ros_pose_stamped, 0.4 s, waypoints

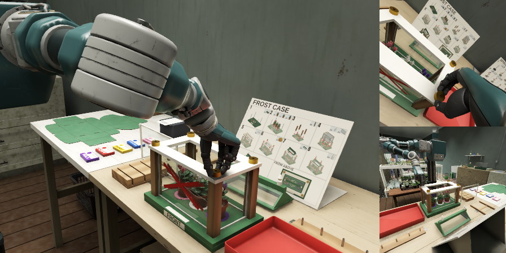R 394 -306 214, -1 -2 -100, 100 7 -1, 18, tips 16 31 124, 24 65 125, 6 64 125, -10 42 56, -22 41 51. Base. Camera -129 -849 565, 60 74 -30, 78 -63 1
pose: {position: {x: 0.3941, y: -0.3062, z: 0.2144}, orientation: {x: 0.682, y: 0.731, z: -0.009, w: 0.004}}
gripper: {position: 0.0179}
thumb: {thumb_x: 0.0162, thumb_y: 0.0313, thumb_z: 0.1242}
index: {index_x: 0.0237, index_y: 0.0647, index_z: 0.1249}
middle: {middle_x: 0.0064, middle_y: 0.0637, middle_z: 0.1250}
ring: {ring_x: -0.0099, ring_y: 0.0425, ring_z: 0.0560}
little: {little_x: -0.0216, little_y: 0.0415, little_z: 0.0511}
base: {forward: 0.0000, left: 0.0000, turn_left: 0.000}

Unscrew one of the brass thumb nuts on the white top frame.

pose: {position: {x: 0.3948, y: -0.3084, z: 0.2165}, orientation: {x: 0.748, y: 0.663, z: -0.002, w: 0.006}}
gripper: {position: 0.0220}
thumb: {thumb_x: 0.0168, thumb_y: 0.0285, thumb_z: 0.1243}
index: {index_x: 0.0240, index_y: 0.0675, index_z: 0.1253}
middle: {middle_x: 0.0064, middle_y: 0.0663, middle_z: 0.1251}
ring: {ring_x: -0.0099, ring_y: 0.0415, ring_z: 0.0560}
little: {little_x: -0.0212, little_y: 0.0415, little_z: 0.0511}
